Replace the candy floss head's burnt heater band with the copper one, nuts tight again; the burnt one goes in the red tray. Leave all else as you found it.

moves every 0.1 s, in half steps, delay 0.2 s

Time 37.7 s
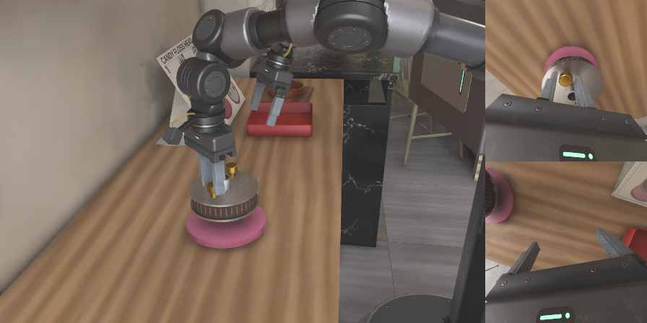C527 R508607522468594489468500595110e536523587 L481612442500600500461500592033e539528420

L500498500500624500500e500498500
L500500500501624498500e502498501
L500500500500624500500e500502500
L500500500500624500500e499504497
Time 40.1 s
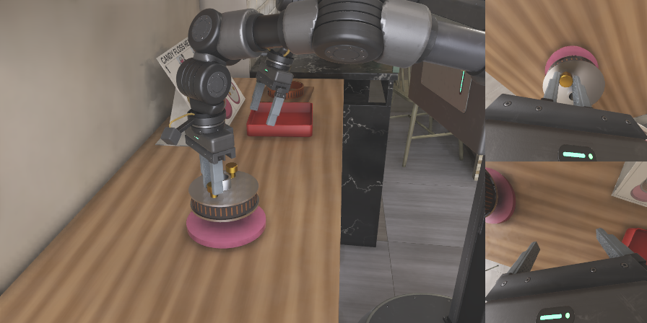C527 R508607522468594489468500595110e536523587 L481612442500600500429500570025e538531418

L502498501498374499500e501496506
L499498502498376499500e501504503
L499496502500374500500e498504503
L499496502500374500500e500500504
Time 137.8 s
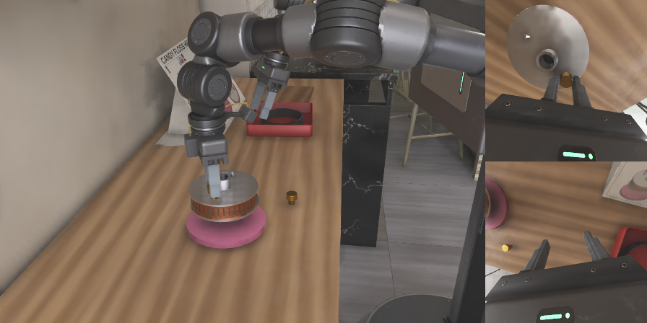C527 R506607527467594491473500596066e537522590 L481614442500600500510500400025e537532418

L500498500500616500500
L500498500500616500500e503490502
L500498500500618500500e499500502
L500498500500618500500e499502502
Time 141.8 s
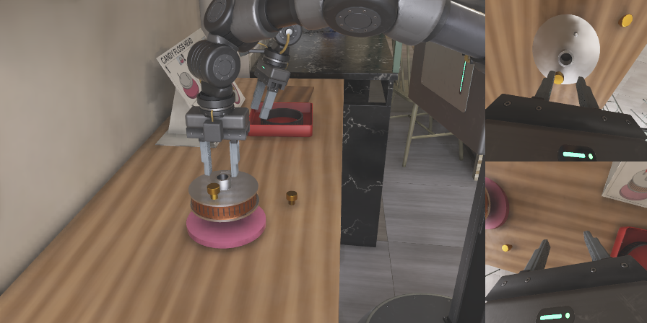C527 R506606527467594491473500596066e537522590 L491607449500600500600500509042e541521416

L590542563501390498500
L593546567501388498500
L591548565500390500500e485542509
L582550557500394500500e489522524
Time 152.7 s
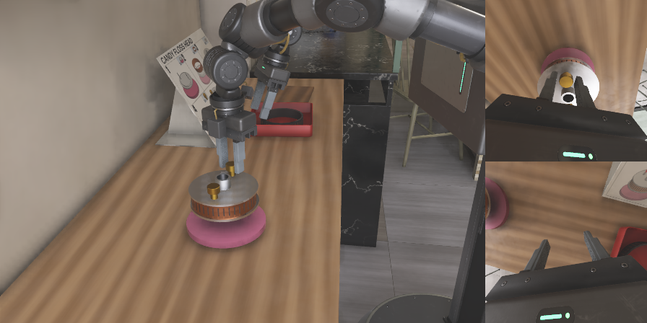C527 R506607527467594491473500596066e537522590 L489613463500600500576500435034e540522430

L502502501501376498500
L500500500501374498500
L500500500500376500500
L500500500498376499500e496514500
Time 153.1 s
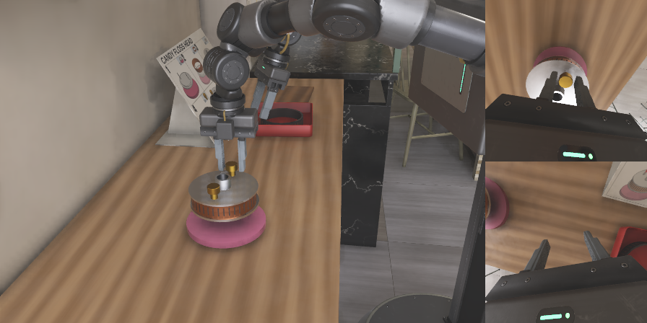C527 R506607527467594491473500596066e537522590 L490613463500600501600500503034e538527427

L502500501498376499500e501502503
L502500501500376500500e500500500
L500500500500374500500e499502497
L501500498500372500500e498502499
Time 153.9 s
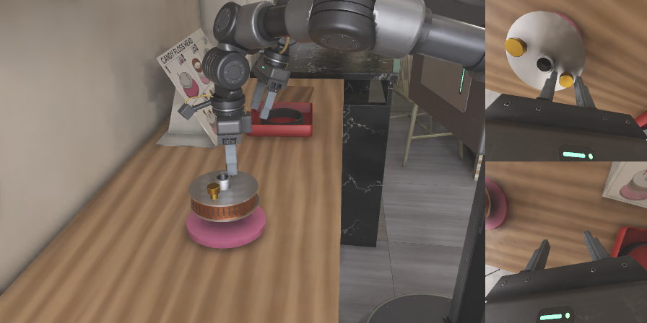C527 R506607527467594491473500596066e537522590 L489613463500600500475499597034e538529426

L502498501500376500500e501496503
L501500498500374500500e498502499
L501500498501376498500e498504499
L500500500501372498500e499502502
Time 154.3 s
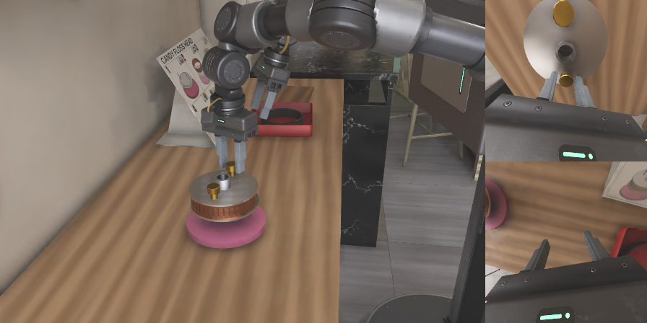C527 R506607527467594491473500596066e537522590 L490613463500600500405500531034e538529426

L500500500500374500500e501498503
L500500500500376500500e501496503
L500498500500376500500e500500500
L500498500500376500500e500500500
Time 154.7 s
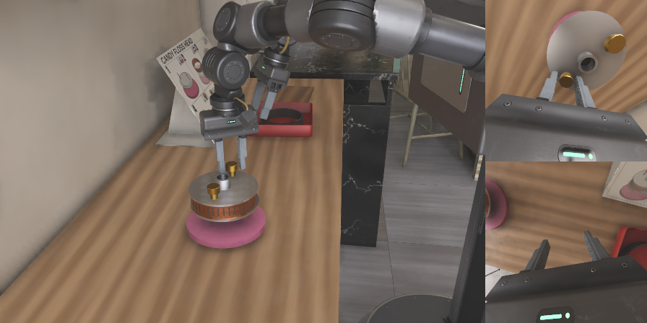C527 R506607527467594491473500596066e537522590 L490613463500600500412500453034e538528426

L500500500500376500500e500500500
L500500500501392498467
L500500500501438498500
L501500498500480500500
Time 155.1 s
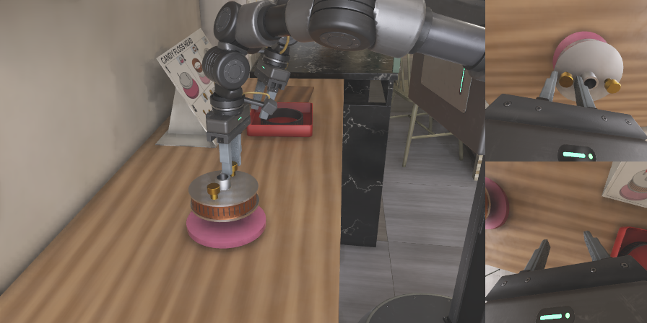C527 R506607527467594491473500596066e537522590 L489613463500600500479500402034e538529426

hold
hold
hold
L502500501500518500500e504488505
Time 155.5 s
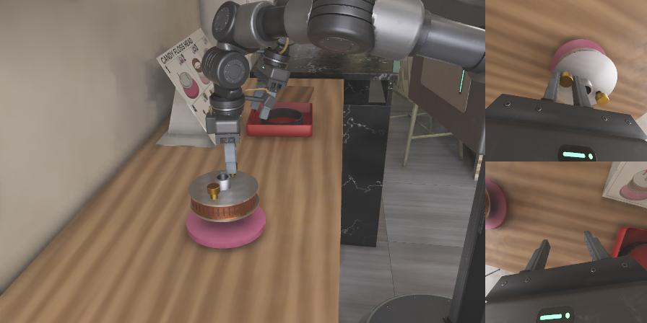C527 R506607528467594491473500596066e537522590 L489613463500600500497500400025e537530426

L502500501500564500500
L502500501500606500500
L502500501500626500500
L502500501500628500500
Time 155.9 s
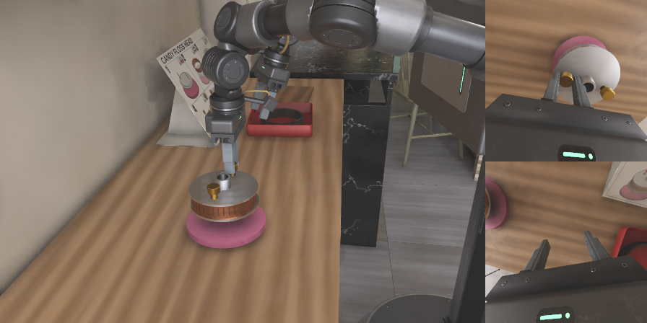C527 R506607527467594491473500596066e537522590 L489613463500600500448500414025e538527427

L502500501500626500500
L502500501500626500500e504492500
L502500501502624501500e499500497
L502500501502624501500e499502494
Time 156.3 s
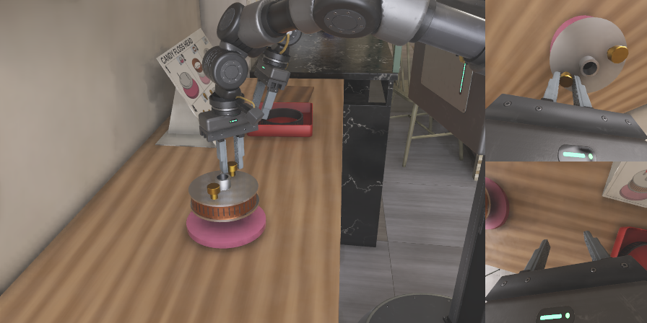C527 R506607528467594491473500596066e537522590 L489613463500600500401500488025e540523429

L502500501502628501500
L502500501502626501500e501498498
L502500501502626501500e500502493
L502500501502624501500e497504493
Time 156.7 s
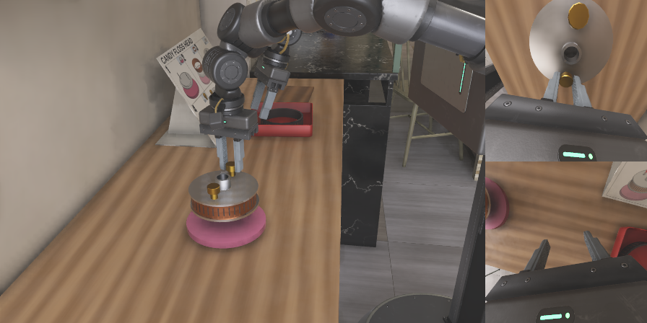C527 R506607527467594491473500596066e537522590 L489613463500600500422500562025e540523429

L502500501502624501500e499502494
L502500501502626501500e500500496
L502500501502626501500e500500496
L502500501502624501500e500498496
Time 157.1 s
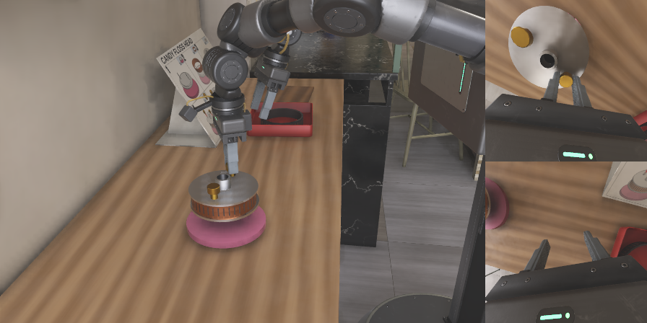C527 R506607527467594491473500596066e537522590 L489613463500600500500500600025e540523429

L502500501502624501500e499502494
L503500499500626500500e499504494
L503500499501626498500e499502497
L503500499501624498500e501498498
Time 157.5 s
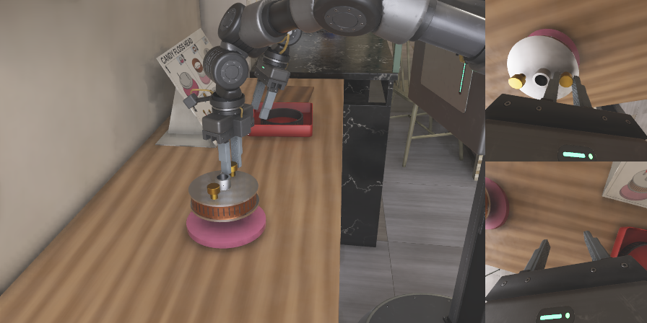C527 R506607527467594491473500596066e537522590 L489613463500600500578501563025e540523429

L503500499500626500500e500498500
L503500499500626500500e500498500
L502500501501626498500
L502500501501606498500
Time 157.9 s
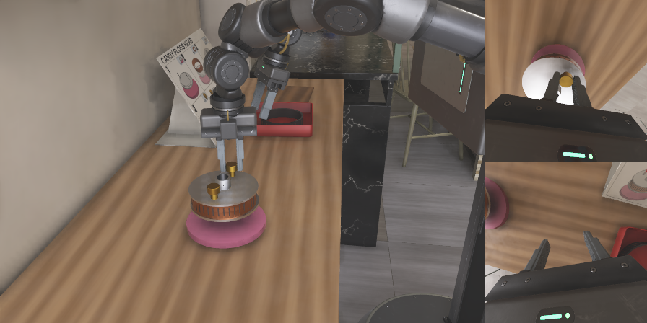C527 R506607528467594491473500596066e537522590 L489613463500600500597500477025e540522429

L503500499500560500500
hold
hold
hold
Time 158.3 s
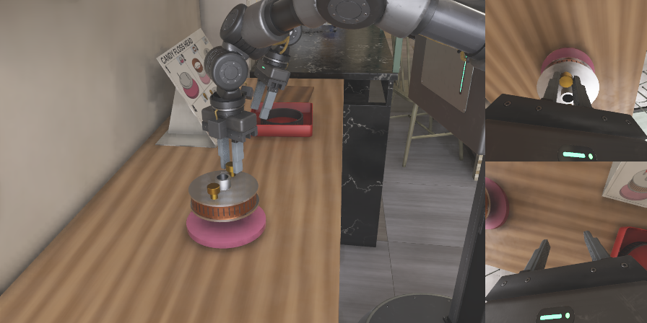C527 R506607528467594491473500596066e537522590 L489613463500600500575500434025e541520430

L503500499500500500515
L502500501500500500508
hold
L500500500
hold
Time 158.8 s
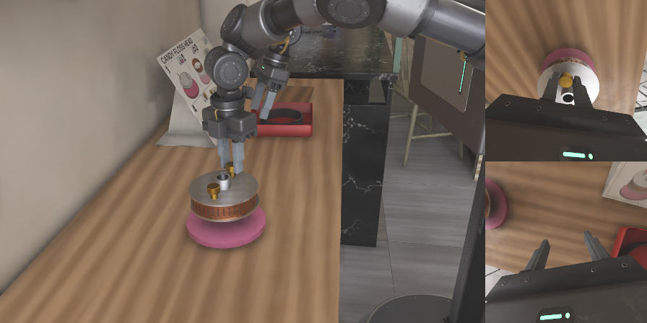C527 R506607527467594491473500596066e537522590 L490613463500600500575500434040e541520430

hold
L500500500500480500500
L500500500500434500500
L500500500500396500500
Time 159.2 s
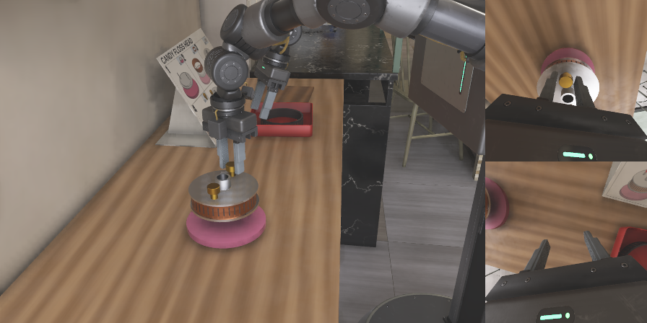C527 R506607527467594491473500596066e537522590 L490613463500600500582500442033e541520430

L498498499500376500500
L501500498501374498500
L501500498500376500500
L500500500500374500500
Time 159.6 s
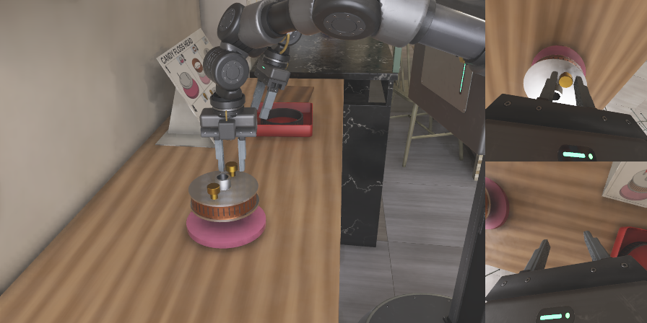C527 R506607527467594491473500596066e537522590 L490613463500600501597500525033e539525428

L500500500500374500500e495514497
L500500500500376500500e499502502
L502500501500374500500e501496503
L502500501500376500500e499502502
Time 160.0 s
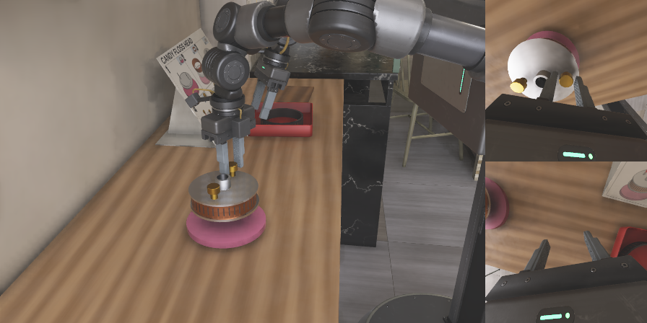C527 R506607527467594491473500596066e537522590 L489613463500600500551500586033e538529426

L500500500500376500500e499502502
L500500500501374498500e499500502
L500498500501374498500e501498498
L501500498500374500500e500500500
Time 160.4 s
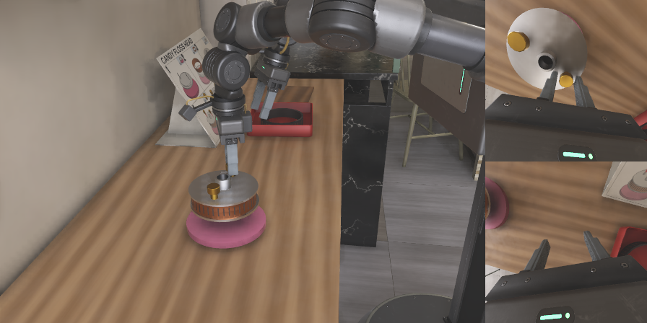C527 R506606527467594491473500596066e537522590 L489613463500600501465500594033e538529426

L501500498498374499500e501502498
L500500500500374500500e499500502
L502500501500376500500e500496504
L500500500500374500500e499500502
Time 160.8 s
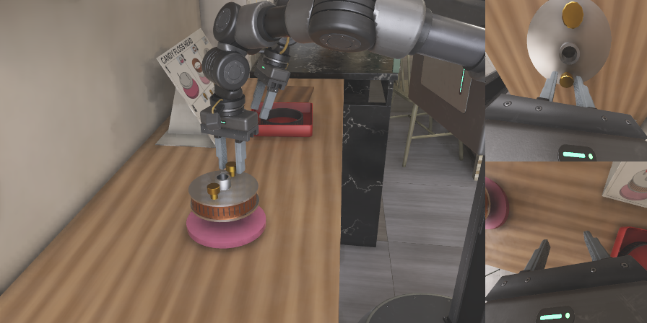C527 R506606527467594491473500596066e537522590 L489613463500600500402500520033e538529426

L500498500500374500500e500502500
L500500500500374500500e500502500
L502500501501374498500e502498501
L502500501501372498500e500500500
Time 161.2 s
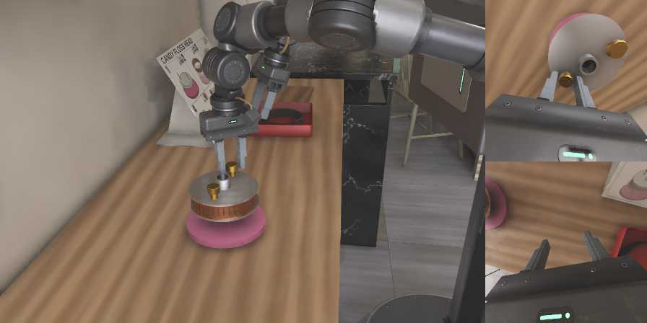C527 R506607527467594491473500596066e537522590 L489613463500600500424500435033e538529426

L500500500500374500500e498504499
L500500500500394500467
L500500500500440500500
hold
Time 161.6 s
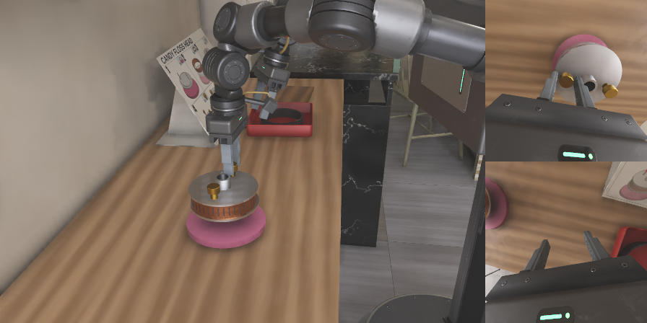C527 R506606528467594491473500596066e537522590 L490613463500600500488500401033e537530426

L500498500500498500500
hold
hold
L500498500500520500500
L500498500500566500500
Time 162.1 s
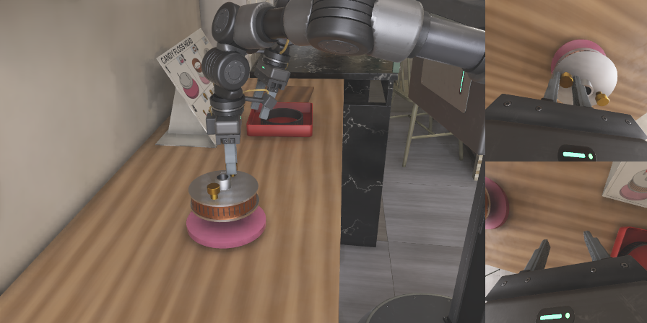C527 R506607527467594491473500596066e537522590 L490613463500600500497500400025e537531426

L500498500500604500500e509472508
L500498500500622500500
L500498500500626500500
L502498501500628500500
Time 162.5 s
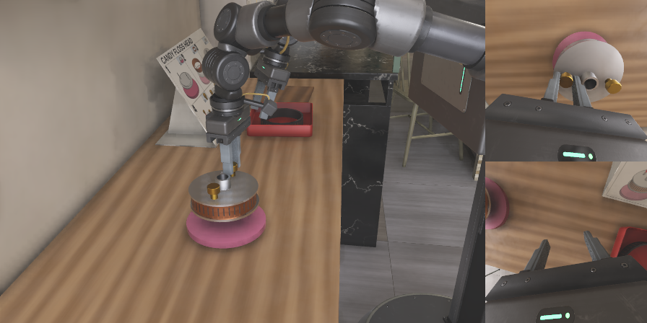C527 R506606527467594491473500596066e537522590 L489613463500600500430500428025e539526427

L502498501500626500500e507486504
L502498501500624500500e502496501
L502498501500624500500e501500498
L502498501500624500500e501500498
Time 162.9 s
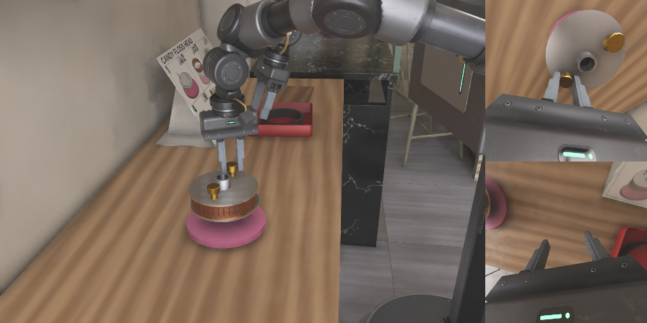C527 R506607527467594491473500596066e537522590 L489613463500600500400500500025e540523429

L502498501500626500500e502498501
L502498501500626500500e501498498
L502500501500624500500e500502496
L502500501500626500500
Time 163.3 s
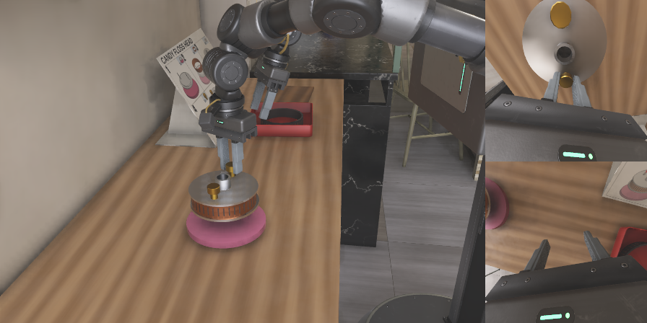C527 R506607527467594491473500596066e537522590 L489613463500600500447500585025e540523429

L502500501500624500500e501500498
L503500499500624500500e499502494
L503500499500624500500e499502494
L503500499500626500500e500500500
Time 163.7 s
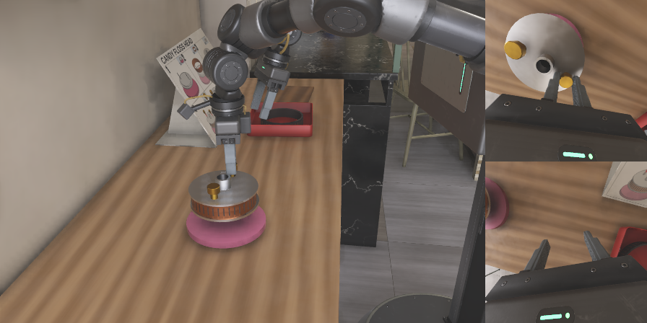C527 R506607528467594491473500596066e537522590 L489613463500600500521500598025e540523429

L503500499500624500500e501500498
L503500499500624500500e501498498
L503500499500626500500e499500497
L503500499500628500500e499502497
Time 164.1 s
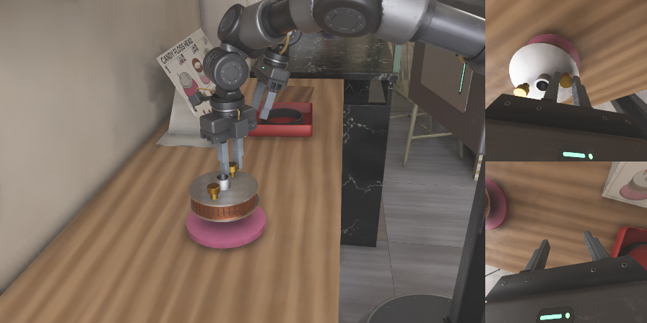C527 R506607528467594491473500596066e537522590 L489613463500600500590500544025e540523429

L503500499500624500500e499502497
L501500498500626500500
L501500498500608500500e504490505
L501500498500562500500
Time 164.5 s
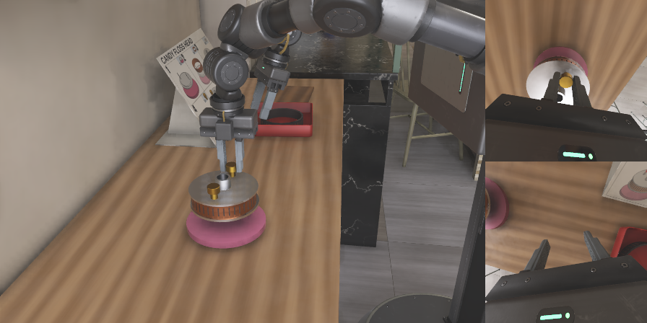C527 R506607527467594491473500596066e537522590 L489613463500600500590500457025e540522429

hold
hold
L501500498500500500514
L501500498500500500509
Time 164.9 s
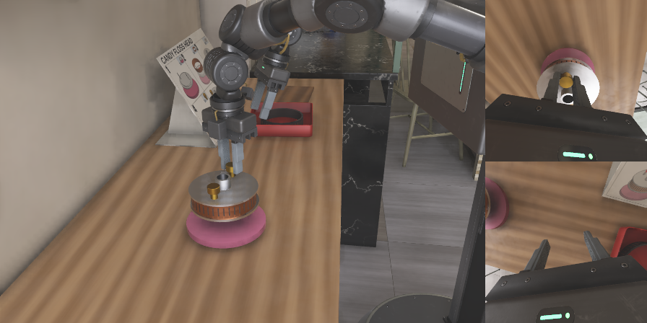C527 R506607528467594491473500596066e537522590 L489613463500600500575500434025e540522430

hold
hold
L500498500500496500500
L499498502500460500500
L499500502500412500500
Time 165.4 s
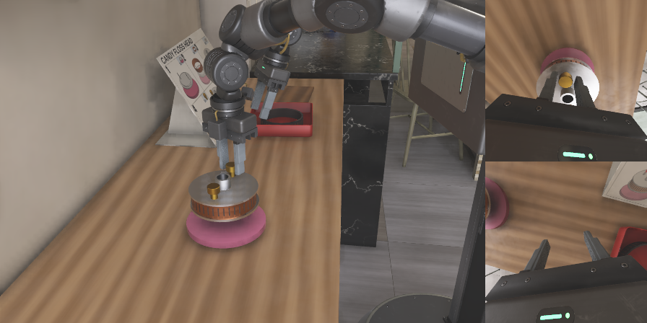C527 R506607527467594491473500596066e537522590 L490613463500600500575500434034e540522430

L502502501500382500500
L501500498500376500500
L501500498500376500500
L500498500500374500500
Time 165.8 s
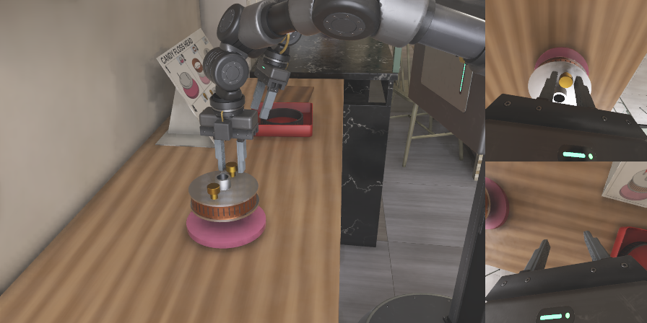C527 R506607527467594491473500596066e537522590 L490613463500600500600500491034e539526427

L502500501500374500500e497510498
L500500500500374500500e500500500
L500500500500376500500e502496501
L502500501500376500500e501496503
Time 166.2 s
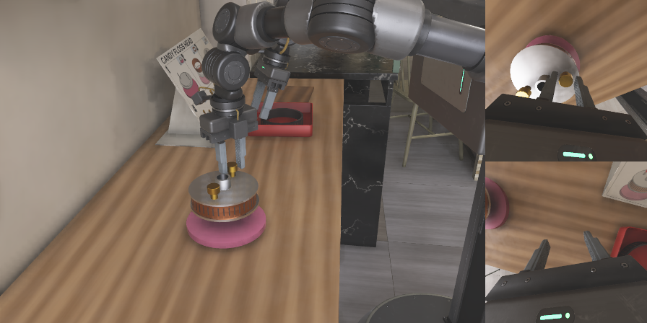C527 R506607527467594491473500596066e537522590 L490613463500600500568500573034e538529426

L502500501500374500500e500500500
L500498500500374500500e500502500
L500500500500374500500e500500500
L500500500500374500500e501496503
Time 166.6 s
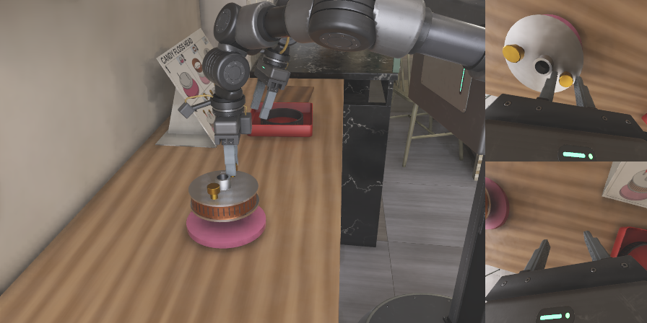C527 R506607527467594491473500596066e537522590 L490613463500600500476500597034e538529426

L500500500500374500500e500500500
L501500498501374498500e499504497
L500500500501374498500e500500500
L500500500500374500500e501496503
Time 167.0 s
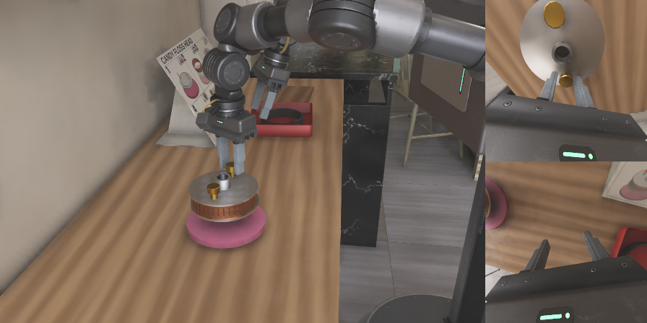C527 R506607528467594491473500596066e537522590 L490613463500600500414500551034e538529426

L500498500500376500500e499500502
L502498501500376500500e500502500
L500500500500374500500e500502500
L500500500500374500500e501498503
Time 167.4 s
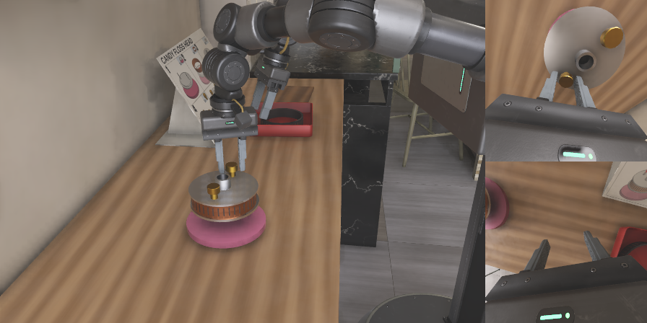C527 R506607528467594491473500596066e537522590 L490613463500600500411500454034e538529426

L501500498501374498500e498502499
L503500499501378498467e498502499
L500500500500414500500
L500500500500464500500
